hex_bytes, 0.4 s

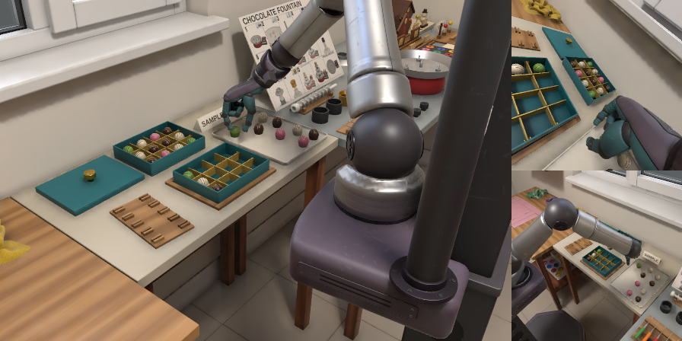R -38 605 1213, -3 100 -3, -99 -3 15, 13, tips 15 27 125, 15 67 126, 6 43 73, -10 40 66, -22 40 59. Camera 1430, 1 52 85, 100 -2 0

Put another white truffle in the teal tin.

3C28068167CA7258DFDDE800800800800800800800800800800800800800800800
